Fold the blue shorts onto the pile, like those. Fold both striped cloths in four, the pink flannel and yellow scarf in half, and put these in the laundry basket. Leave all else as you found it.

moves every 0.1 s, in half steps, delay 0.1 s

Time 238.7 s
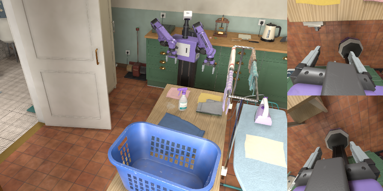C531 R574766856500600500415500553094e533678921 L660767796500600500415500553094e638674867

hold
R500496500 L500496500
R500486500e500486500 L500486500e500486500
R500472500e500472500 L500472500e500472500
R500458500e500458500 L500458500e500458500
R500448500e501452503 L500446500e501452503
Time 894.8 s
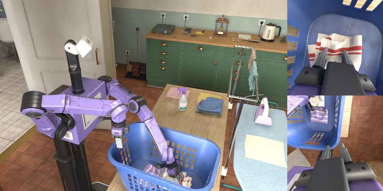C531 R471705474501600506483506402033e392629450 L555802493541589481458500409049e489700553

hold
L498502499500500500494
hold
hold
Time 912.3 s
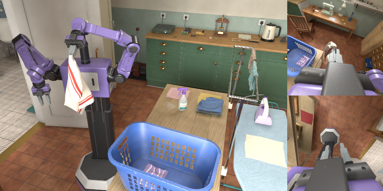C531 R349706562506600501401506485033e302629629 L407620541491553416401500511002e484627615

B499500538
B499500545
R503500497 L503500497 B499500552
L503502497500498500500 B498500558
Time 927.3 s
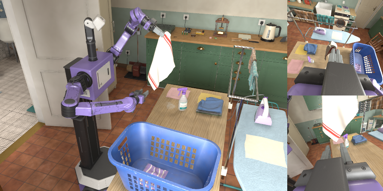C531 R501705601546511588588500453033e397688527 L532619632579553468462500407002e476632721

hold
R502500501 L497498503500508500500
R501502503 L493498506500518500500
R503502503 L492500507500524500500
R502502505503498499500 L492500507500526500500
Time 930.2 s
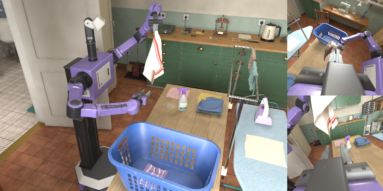C531 R505708604542505591591500458033e403690528 L518619640494553415400500508002e493654734

R503502503501498498500 L488500508500528500500
R503502503 L489502506500526500500e511506476
R503502503 L489500506500526500500
R502502505502500501500 L488500508500526500500
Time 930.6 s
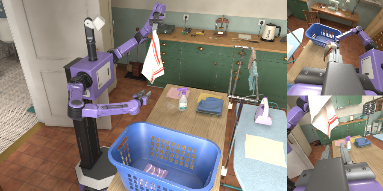C531 R505709605541505591591499459033e405690528 L516619642479553418403501525002e494654730

R503502503 L488500508502526501500
R503500503503498499500 L490500507502524501500
R501500503 L494500504500516500500
L497500501
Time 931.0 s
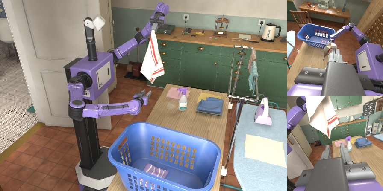C531 R506709606540503591592500460033e406691528 L514619643465553423409500541002e495654725

hold
hold
hold
hold
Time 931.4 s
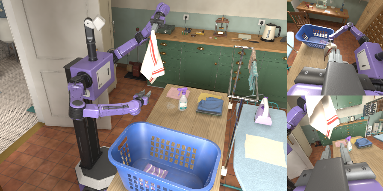C531 R506709606540503592592500460033e406691528 L514619643465553423409500542002e495654725

hold
hold
hold
hold
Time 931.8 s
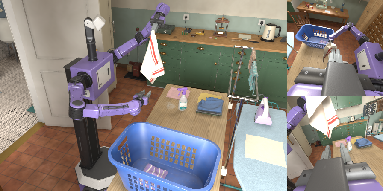C531 R506709606540503592592500460033e406691528 L514619643465553423409500542002e495654725

hold
hold
hold
hold
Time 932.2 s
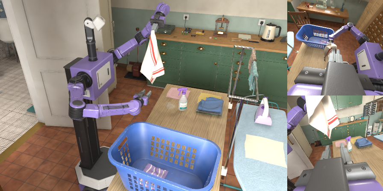C531 R506709606540503592592500460033e406691528 L514619643465553423409500542002e495654725

hold
hold
hold
hold
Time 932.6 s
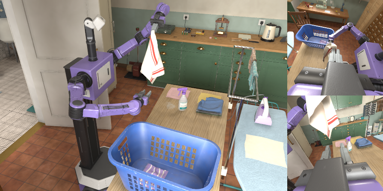C531 R506709606540503592592500460033e406691528 L514619643465553423409500542002e495654725

hold
hold
hold
hold
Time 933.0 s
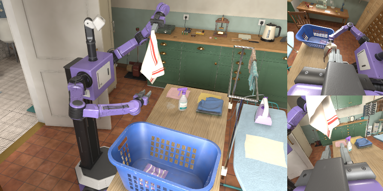C531 R506709606540503592592500460033e406691528 L514619643465553423409500542002e495654725

hold
hold
hold
hold
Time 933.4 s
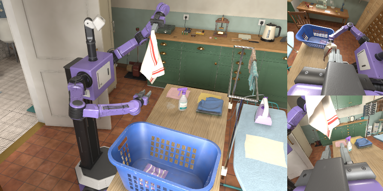C531 R506709606540503592592500460033e406691528 L514619643465553423409500542002e495654725

hold
R496500518500504500500
R493500539503506499500
R490500559505510498500
R491502568508512497500
R493508574511514494500
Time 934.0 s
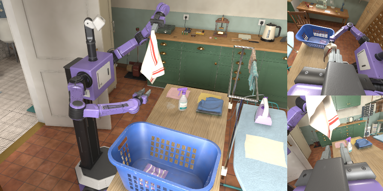C531 R505709614544501590590500456033e407693529 L514619643465553423409500542002e495654725

R493514576514514493500
R497534573518512489500
R499552568521512488500
R500562553522510486500
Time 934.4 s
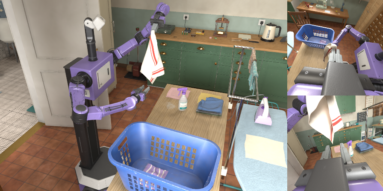C531 R504713628551490585586500449033e411708532 L514619643465553423409500542002e495654725

R500558538519510487500
R500554524517508488500
R500546515513506491500
R500530509
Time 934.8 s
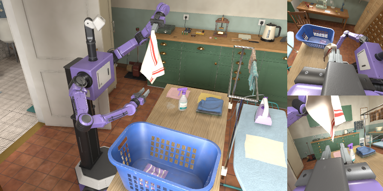C531 R504724635554475580583500444033e411725538 L514619643465553423409500542002e495654725

R501512503503502497500
hold
hold
hold
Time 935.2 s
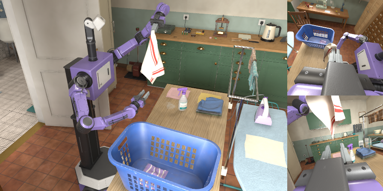C531 R505727635555472579582499443033e411727539 L514619643465553423409500542002e495654725

R497500501
hold
hold
R505500513508502497500
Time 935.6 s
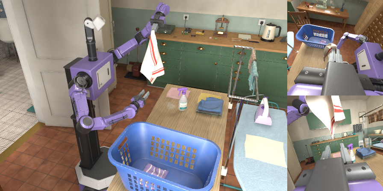C531 R504727635555472579582499443033e410727539 L514619643465553423409500542002e495654725

R510498527514502493500
R516498538522504490500
R517496545526506488500
R520494553531508486500
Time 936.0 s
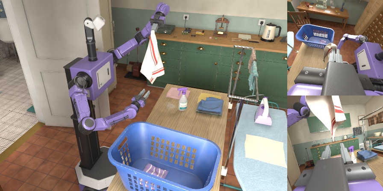C531 R506726640555462575581502442033e413736547 L514619643465553423409500542002e495654725

R522492557534508485500
R524488557527506488500
R528480555518504490497
R528472548509502495500
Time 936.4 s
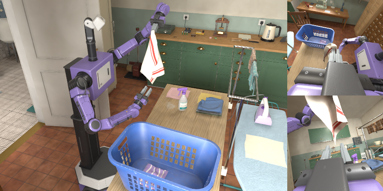C531 R511724651553444564579506439033e419747562 L514619643465553423409500542002e495654725

R531468538
R529466529
R523470522
R514480513
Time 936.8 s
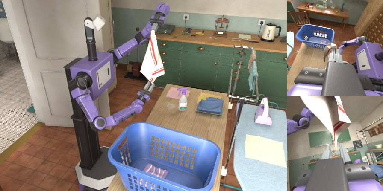C531 R516719657553442562579506439030e424747568 L514619643465553423409500542002e495654725

hold
hold
R498500499500500500487
hold
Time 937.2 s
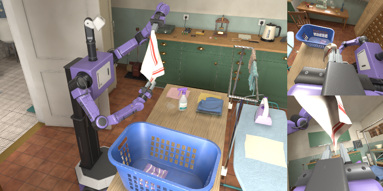C531 R517717659553442562579506439030e426747569 L514619643465553423409500542002e495654725

hold
R500500500
R500500500500500500483
hold
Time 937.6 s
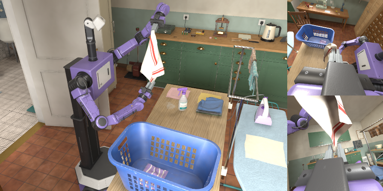C531 R517717659553442562579506439003e426747569 L514619643465553423409500542002e495654725

hold
hold
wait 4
R490490489490500507500 L500510515
R481480478481498513500 L501520531499500502500
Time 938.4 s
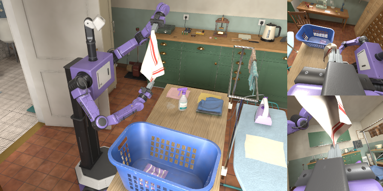C531 R517717659553443563579506439002e425747568 L514620644465553423409500542002e495654726

R474474470474496514500e475470431 L500526544
R472472470473494516500e476464434 L501530547499500502500
R475470469471496515500e480456434 L501532545
R475470469471496515500e485444432 L503534546497498501500
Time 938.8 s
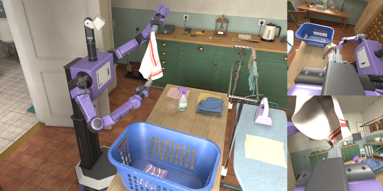C531 R512712653557461573580504440002e421740555 L514625652465552422409500541002e496660735

R477470469471496515500 L503536546
R476468471473496516500 L503538546
R475466473470494517500 L502542547500500500500
R475466473470494517500 L502544547499498502500
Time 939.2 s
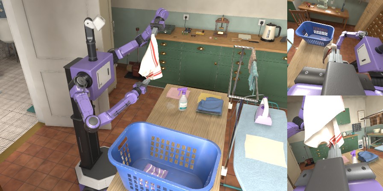C531 R508706647558481579581501441002e420725542 L515632660466551421408500540002e495667745

R479468473470494517500 L505544546e486540549
R480470476473494516500 L503542546499498502500e486540544
R481470478474494514500 L504542544497498501500
R483468479475494515500 L504542544
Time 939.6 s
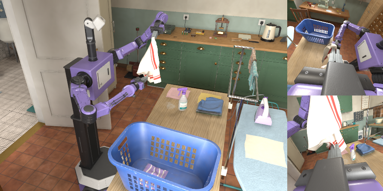C531 R504701643556500583583500444002e420703534 L516639668467549419407500538002e493672752

R486466478475494515500 L506542545497500501500
R483466479474494514500 L505546546497498501500
R483464479472494513500e458330544 L506552549
R484462477471494515500 L507558552497498501500
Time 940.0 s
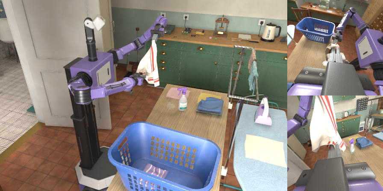C531 R501694639551520583585500448002e413663537 L517649677468547418407500536002e487680763

R483460475467494518500 L506564553497498503500
R484458473465492519500 L505570551497498503500
R487456476465492519500 L506572545497498501500
R490456480465492519500 L504572535497498501500
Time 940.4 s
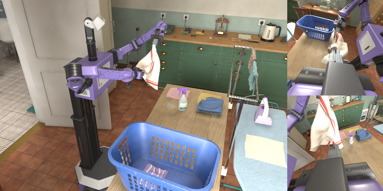C531 R498688634545539580587500451002e405642548 L518660686469545416406500535002e481684770

R490458482463492518500e472434589 L503572523495498502500
R492460483463492518500e484454574 L500570513494498504500
R494462484463492518500e497468560 L498570508495500502500
R495468487466494515500e504478544 L498560508495500502500
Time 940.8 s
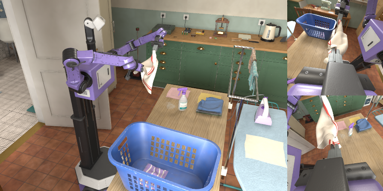C531 R496679630535564569589500455002e399627567 L518675690469541414406500534002e471688777

R497482492e504488524 L500536504
R499492497492498503500 L499514502
hold
hold
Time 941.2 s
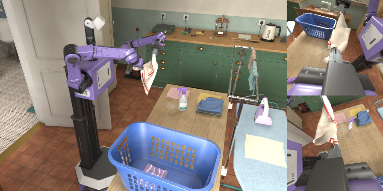C531 R496676629531571563590499457002e399625570 L518680691469539413406500534002e468689779

hold
hold
hold
R499500502 L501498503
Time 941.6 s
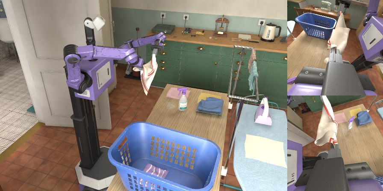C531 R496676629531571563590499457002e399625570 L518680691469540413406500534002e468689779

R499500502
hold
hold
hold
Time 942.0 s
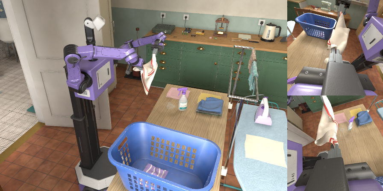C531 R496676630531571563590499457002e399625570 L518680691469540413406500534002e468689779

hold
R500500500
R500498500500498500500 L498502499
R497488497489496506500e507496510 L499522502
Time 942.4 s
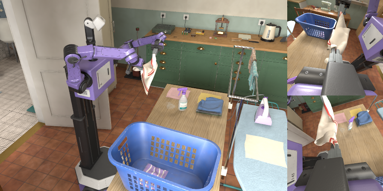C531 R496676630531571563590499457002e400625570 L518680691469540413406500534002e468689779

R497476492477494511500e514492522 L498546504497500503500
R497468492467494514500e520492529 L499562506495500502500
R498468495466494515500e526494530 L499566506493500501500
R497470497466494515500e531496528 L500566504495500502500
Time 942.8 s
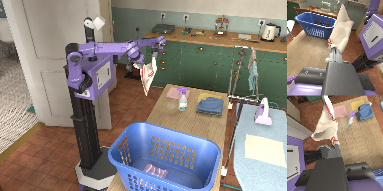C531 R495671628522583550592499460002e403624574 L518690692469537412406500534002e465689781

R498472495467494514500e538498528 L499566502495500502500
R500474496467494514500e538500528 L497566497495500502500
R501474498468496512500e539502529 L497566492495500502500
R500474500470498513500e540504532 L493566486497500503500
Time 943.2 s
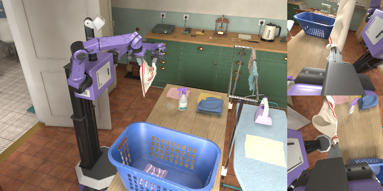C531 R495666628513594532593500464002e410624580 L518702691468533411406500533002e462690782

R500476500470498513500e540504534 L493564481497500503500
R500478500470496513500e536504541 L492564474495500502500
R500478500471496511500 L489564471
R500480500471496511500 L486564467496500500500
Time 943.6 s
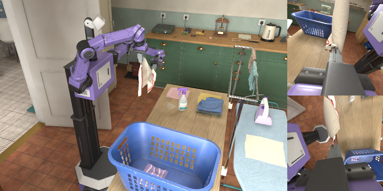C531 R495662628505599514594500465002e417625587 L517714687468529410406500534002e463691781

R500480500472498509500 L488560468496500500516
R499486502480498506500 L490542478
L496520489
L499504497500500500500
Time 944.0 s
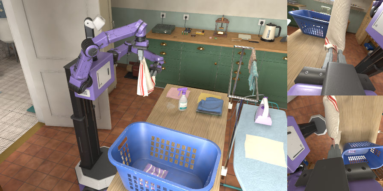C531 R495659628500600500594500466002e420625595 L515723683468527409406500534018e465692780

R497500497500500500500 L499500497500500500512
hold
L500502500
L501518507499500502500
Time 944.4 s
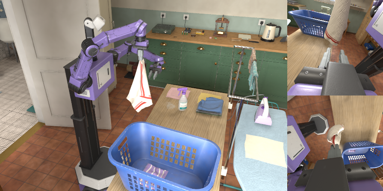C531 R495659628500600500594500466002e420625595 L515723683468527409406500534030e465692780

L503540512497500503500
L506564516495500502500
L507576519495500502500
R501500498 L507578519495500502500
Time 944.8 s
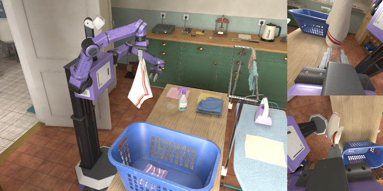C531 R495659628500600500594500466002e420625595 L516733685467524409406500534030e467694779

L507570519495500502500
L505556513495500502500
L504540511
L500522504
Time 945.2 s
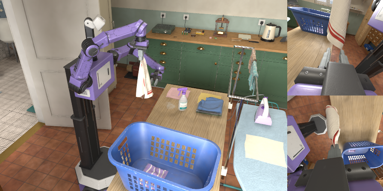C531 R495659628500600500594500466002e420625595 L517744688467521408406500534030e470697778

hold
hold
hold
hold
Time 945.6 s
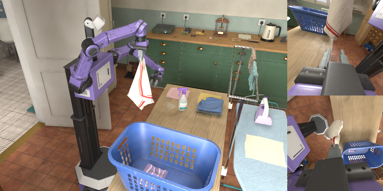C531 R495659628500600500594500466002e420625595 L517745688467521408406500534030e470697777

hold
hold
R499500497
hold
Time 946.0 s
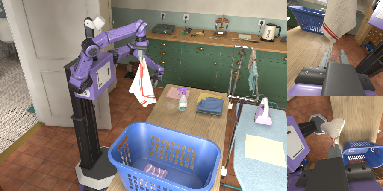C531 R495659628500600500594500466002e420625595 L517745689467521408406500534030e470697777

L500500500
hold
hold
hold
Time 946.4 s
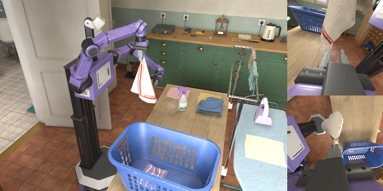C531 R495659627500600500594500466002e420625595 L517745689467521408406500534030e470697777

hold
hold
hold
hold
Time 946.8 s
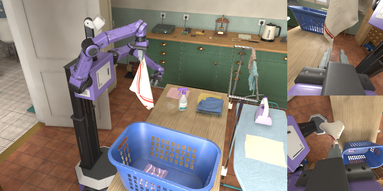C531 R495659627500600500594500466002e420625595 L517745689467521408406500534030e470697777

hold
hold
hold
hold
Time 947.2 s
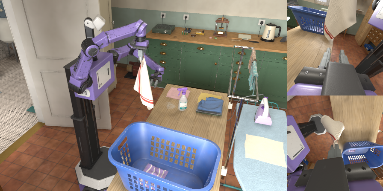C531 R495659627500600500594500466002e420625595 L517745689467521408406500534030e470697777

hold
hold
hold
hold
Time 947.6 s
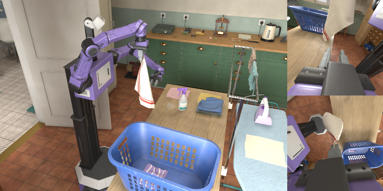C531 R495659627500600500594500466002e420625595 L517745689467521408406500534030e470697777

hold
hold
hold
hold
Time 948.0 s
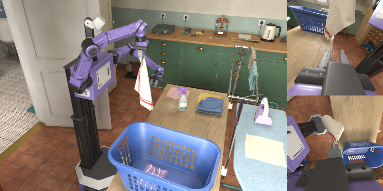C531 R495659627500600500594500466002e420625595 L517745689467521408406500534030e470697777

hold
hold
hold
hold
